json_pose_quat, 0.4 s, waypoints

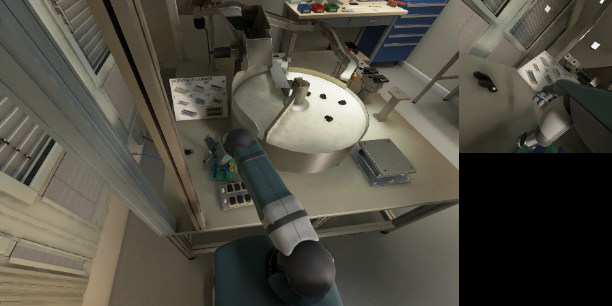R 747 228 52, 41 13 -90, 86 26 43, 70, tips 14 4 124, 24 89 125, 7 89 125. Base. Camera 15 167 919, 62 -5 -79, -8 -100 0
{"arm": {"position": [0.747, 0.228, 0.052], "rotation": [0.132, 0.579, 0.784, 0.179], "gripper": 0.070, "thumb": [0.014, 0.004, 0.124], "index": [0.024, 0.089, 0.125], "middle": [0.007, 0.089, 0.125]}, "base": [0.000, 0.000, 0.000]}

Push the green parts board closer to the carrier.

{"arm": {"position": [0.720, 0.191, 0.083], "rotation": [0.137, 0.596, 0.772, 0.176], "gripper": 0.071, "thumb": [0.015, 0.004, 0.124], "index": [0.024, 0.090, 0.125]}, "base": [0.000, 0.000, 0.001]}
